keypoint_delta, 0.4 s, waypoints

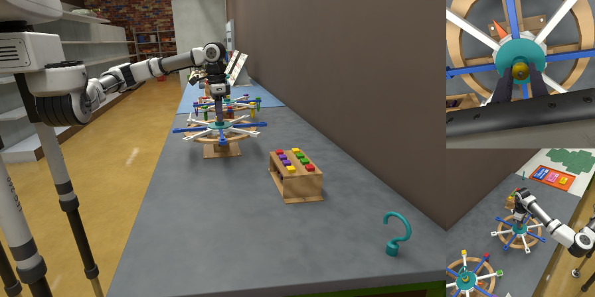R -30 262 1009, 1 100 0, -14 0 99, 27. Base. Camera 402, -2 36 93, 100 6 0

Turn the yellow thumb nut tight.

R500500500502500485498500515 B500500500
